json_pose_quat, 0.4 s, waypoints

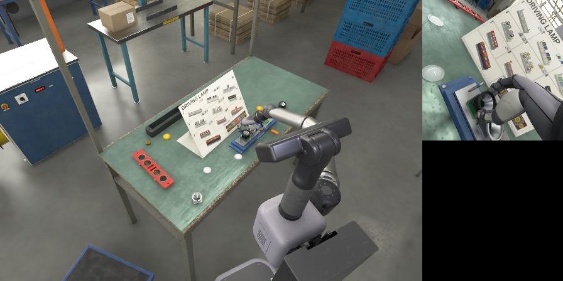R 629 -224 880, 1 0 -100, 76 65 1, 38, tips 12 12 104, 20 62 105, 6 64 105, -8 36 46. Base. Camera -205 386 1915, 61 -30 -74, -43 -90 1
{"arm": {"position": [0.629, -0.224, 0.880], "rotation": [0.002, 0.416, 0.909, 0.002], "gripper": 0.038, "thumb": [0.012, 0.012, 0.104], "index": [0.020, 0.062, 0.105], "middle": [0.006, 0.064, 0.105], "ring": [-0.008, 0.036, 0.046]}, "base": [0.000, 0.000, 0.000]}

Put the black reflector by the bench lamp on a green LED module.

{"arm": {"position": [0.629, -0.224, 0.874], "rotation": [-0.001, 0.419, 0.908, 0.007], "gripper": 0.024, "thumb": [0.014, 0.040, 0.097], "index": [0.018, 0.048, 0.102], "middle": [0.005, 0.049, 0.101]}}
